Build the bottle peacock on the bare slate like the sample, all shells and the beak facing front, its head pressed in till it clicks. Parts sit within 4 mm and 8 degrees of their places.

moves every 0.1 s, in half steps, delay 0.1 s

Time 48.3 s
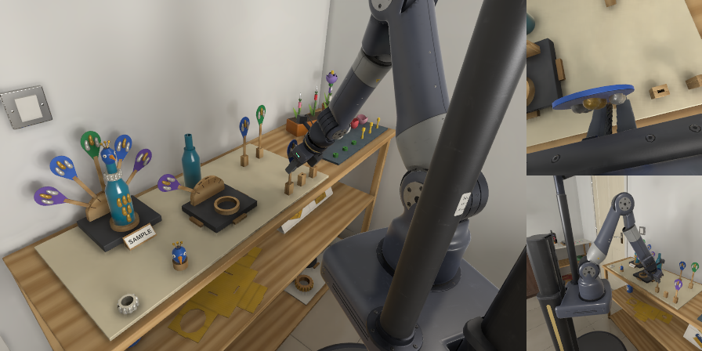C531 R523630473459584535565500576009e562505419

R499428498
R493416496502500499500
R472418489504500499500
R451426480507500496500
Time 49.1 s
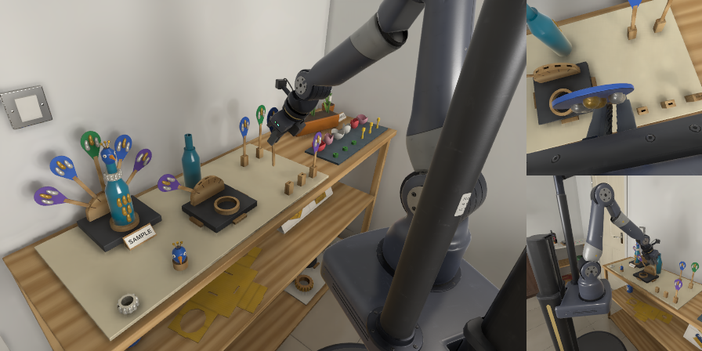C531 R504602465465584542565488575009e565495395

R403478461510502491500
R403482461512502491500
R401486462512500491500
R403490461512500489500
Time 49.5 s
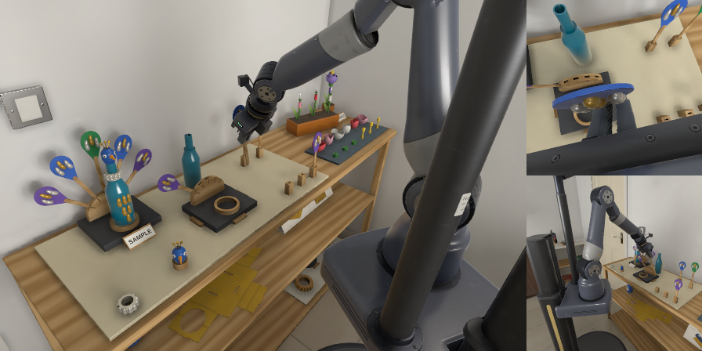C531 R485598458472582549564478574009e558496393

R405494463510500489500
R401498462510500491500
R404506465512500491500
R409514468512500491500
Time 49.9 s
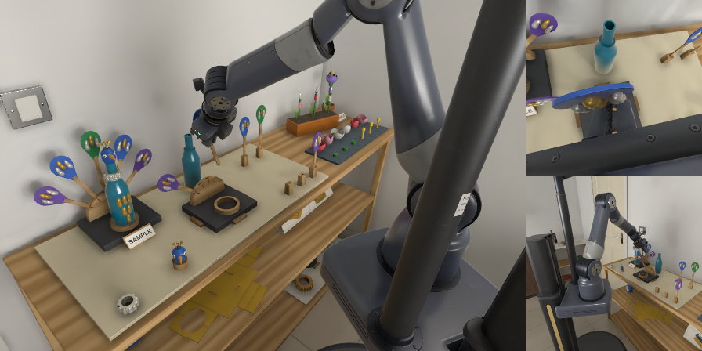C531 R461598450479580557562465571009e539504391

R426528478509500494500
R447542489505500495500
R476546502503500497500
R496544509
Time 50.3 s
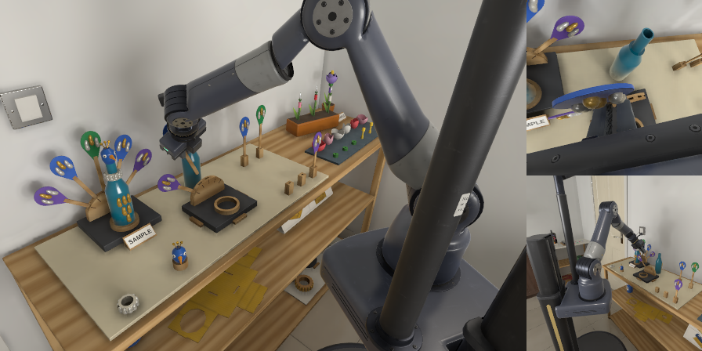C531 R449605447483578561560459569009e528511391

R506526509
R507508502
hold
hold
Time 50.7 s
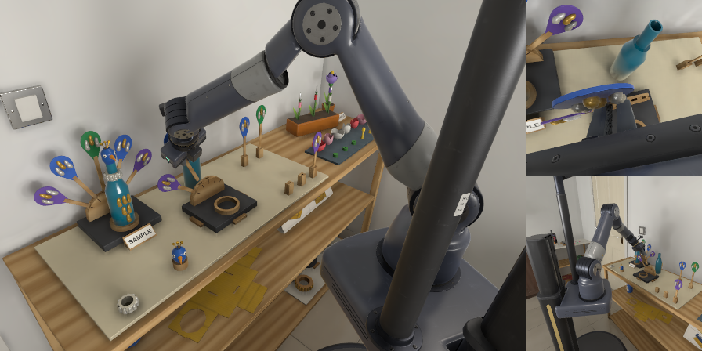C531 R449609448483577561560459569009e525514392

hold
R502502501
R504506501501500502500
R505510503
R505510503
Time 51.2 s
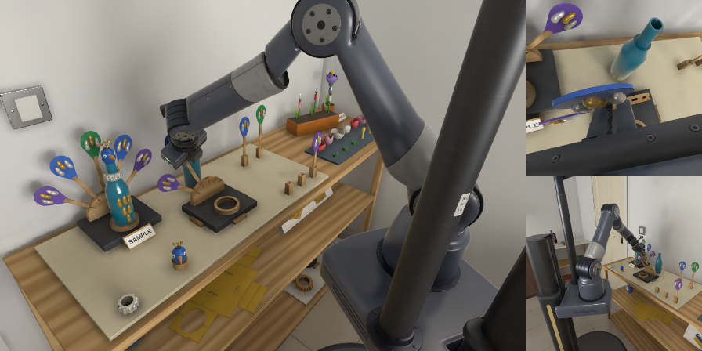C531 R450611449483577561560459569009e524514393

R507510502
R507508502
R505508505
R505510505
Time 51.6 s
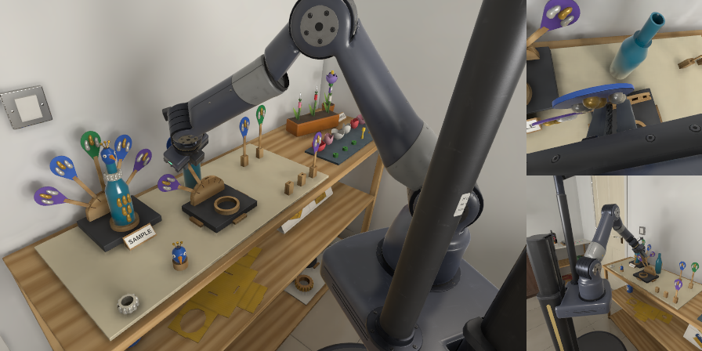C531 R450613449483577561560459569009e524514393

R505510503
R507508502
R505508503
R505510505
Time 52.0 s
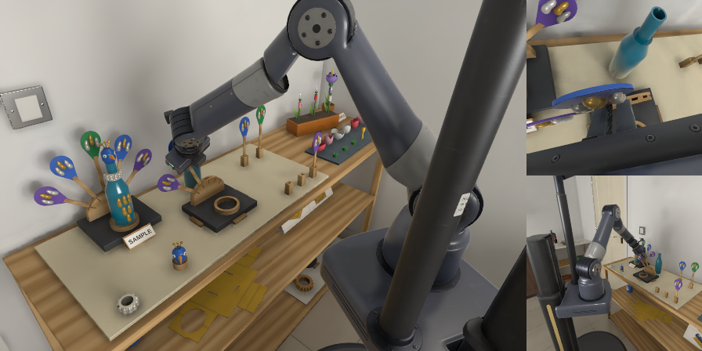C531 R451615450483577561560459569009e523515394

R505510505
R505508503
R505508503
R505508503
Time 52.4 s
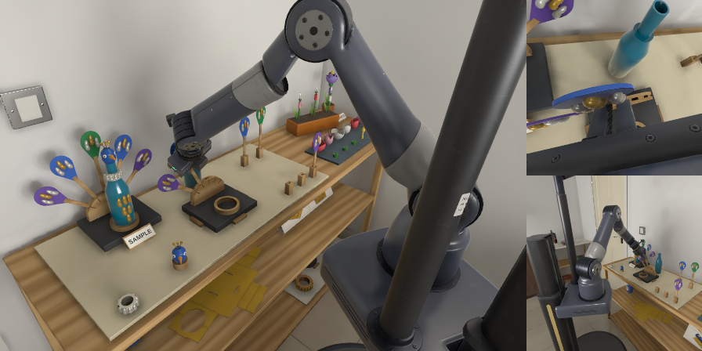C531 R452618451483577561560459569009e523516395

R505510503
R505510503
hold
R504500501
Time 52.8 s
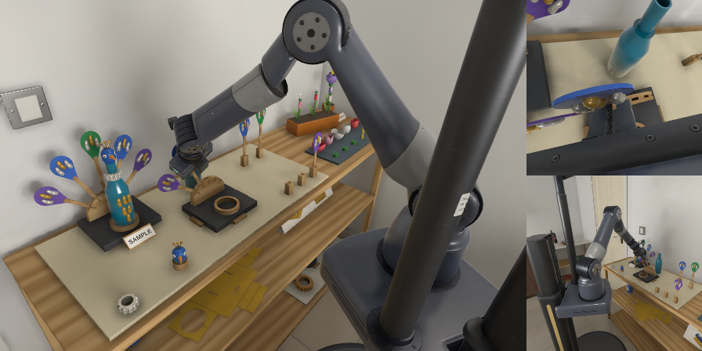C531 R452620452483577561560459569009e522517396

hold
hold
R502500499
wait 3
R502502499
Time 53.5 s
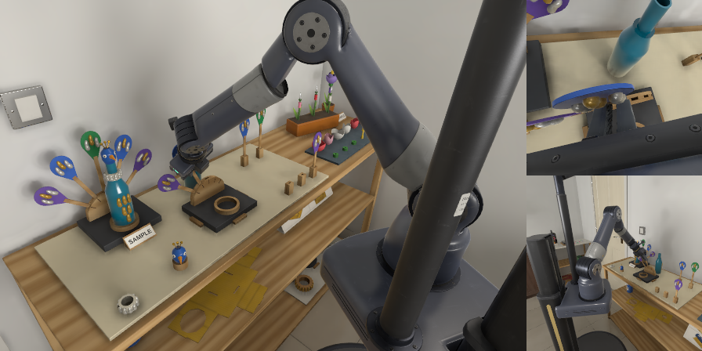C531 R452620452483577561560459569009e522517395

hold
hold
R502498499
hold
hold
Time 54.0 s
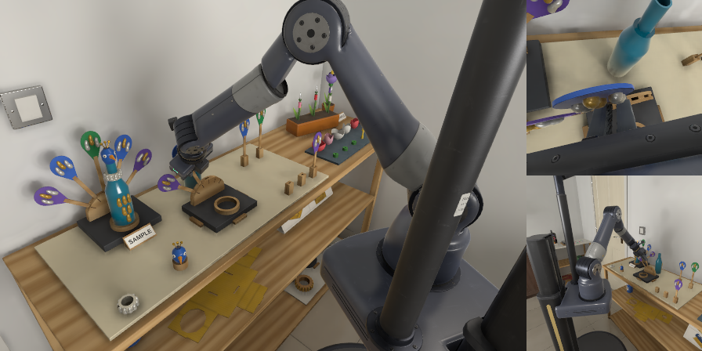C531 R452620451483577561560459569009e522517395

hold
R502498499500500500519
hold
hold
hold
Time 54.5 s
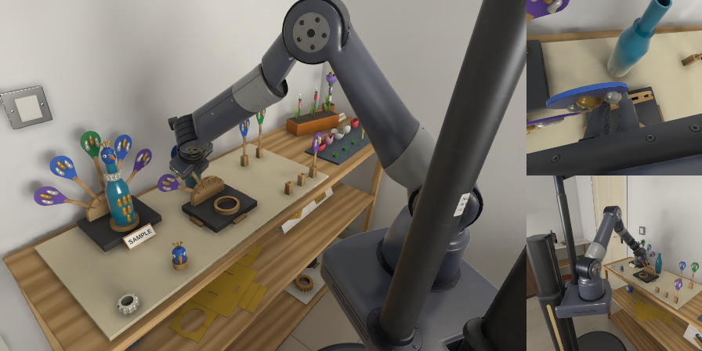C531 R452620451483577561560459569023e522517395

hold
hold
R503496497
R507482486
R512464474
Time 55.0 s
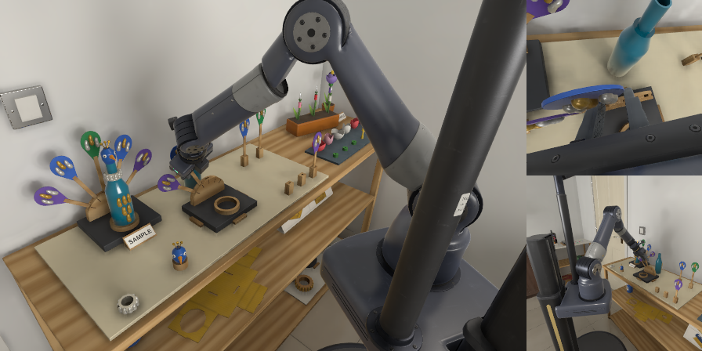C531 R453619450483577561560459569028e523516395

R518448466501500502500
R526444473
R539448498499500502500
R551458528495500503500
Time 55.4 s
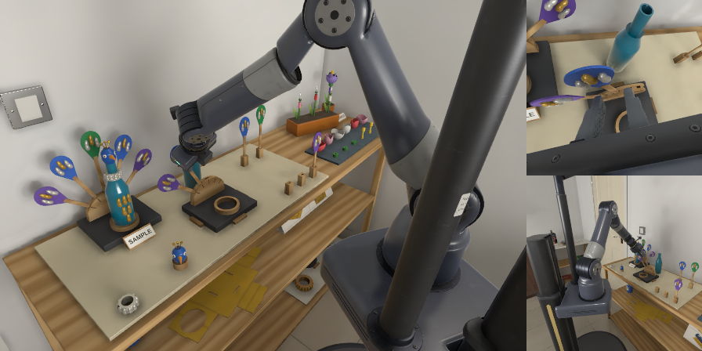C531 R457609445482577561561460569028e528510391

R558470557491500506500
R563478574492500508500
R563486583492500508500
R560492586492500508500
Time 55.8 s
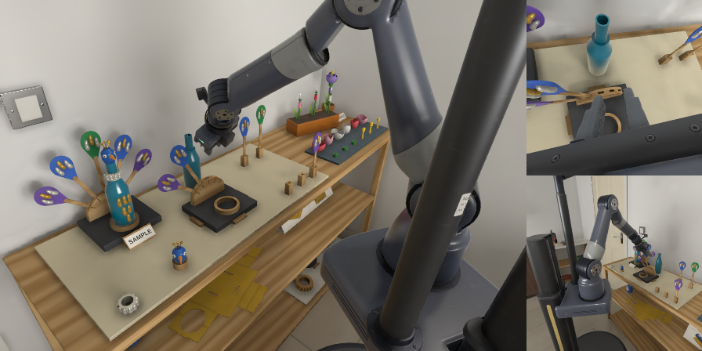C531 R471603460477580556562468571028e542503396

R558496588492500508500
R556496587492500508500
R556498589492500508500
R554502587492500508500
